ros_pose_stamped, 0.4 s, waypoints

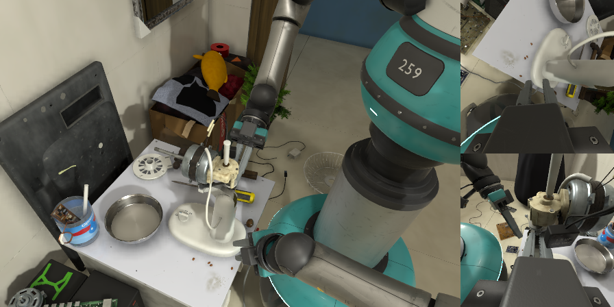R 214 -189 214, 63 64 -44, 71 -70 0, 8. L 238 -75 106, 12 -56 -82, -13 -83 54, 20. Camera 431 223 752, -32 -64 -70, -92 40 6
right_pose: {position: {x: 0.2138, y: -0.1892, z: 0.2136}, orientation: {x: -0.784, y: -0.325, z: -0.487, w: 0.205}}
right_gripper: {position: 0.0075}
left_pose: {position: {x: 0.2381, y: -0.0746, z: 0.1063}, orientation: {x: 0.954, y: -0.046, z: 0.076, w: 0.288}}
left_gripper: {position: 0.0197}

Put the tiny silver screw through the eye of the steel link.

right_pose: {position: {x: 0.2129, y: -0.1896, z: 0.2127}, orientation: {x: -0.788, y: -0.325, z: -0.483, w: 0.202}}
right_gripper: {position: 0.0225}
left_pose: {position: {x: 0.2380, y: -0.0750, z: 0.1068}, orientation: {x: 0.955, y: -0.046, z: 0.075, w: 0.284}}
